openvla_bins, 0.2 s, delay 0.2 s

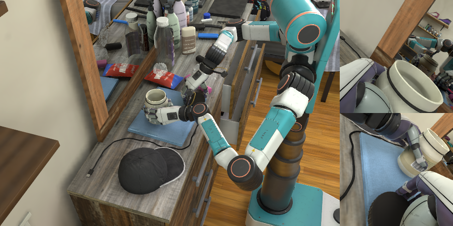R 114 -62 1607, 5 73 68, -90 33 -29, 80, tips 16 0 123, 22 95 122, 4 95 123, -13 90 119, -28 91 104. L -62 -33 1523, -49 -33 81, 85 -38 36, 90, tips 15 8 122, 21 -101 120, 4 -93 123, -12 -95 120, -28 -93 103. Camera 1995, -5 -73 -69

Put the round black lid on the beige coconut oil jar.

121 113 110 127 107 108 179 128 128 128 128 128 128 128 128 128 128 128 128 128 128 128 128 128 128 128 128 128 205 128 128 128 128 128 128 128 128 128 128 128 128 128 128 128
